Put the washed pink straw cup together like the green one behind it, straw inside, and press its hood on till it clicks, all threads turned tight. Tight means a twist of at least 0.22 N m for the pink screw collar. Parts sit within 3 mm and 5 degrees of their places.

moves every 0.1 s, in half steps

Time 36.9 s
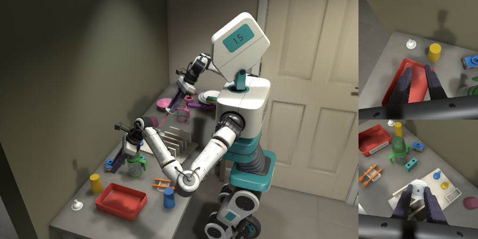C533 R485716608445582484471500596027e535684688 L420738523443582495491500600032e503718472

L501500499 B504500450
B504499457
B503500465
R500500500 L500498500 B502500472
L500500497 B502500480
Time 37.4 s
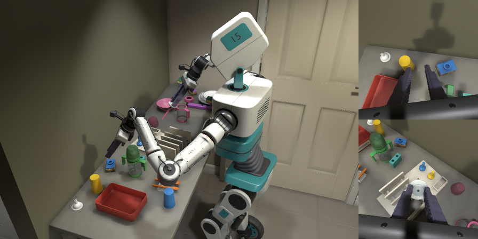C533 R488716622444582491484500599027e551684696 L412738546443582503505500600032e485718487

R500500497 L500500497 B501500488
R499500499 L500500497
hold
hold
hold
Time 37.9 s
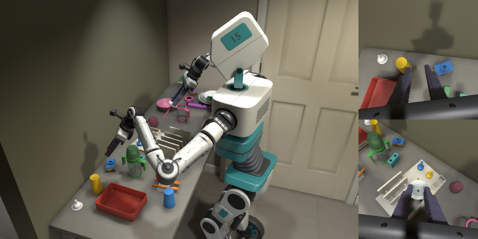C533 R488716624443582492486500599027e553683696 L411738549443582504507500600032e483717488

R501500504499502499500 L497500497500500500512
R505498523496508496500 L486494475500498503500
R508498544492514491500 L474490453500494503500
R510500553488522487500 L471500445500492503500
R509498554487526485500 L473512444498492504500
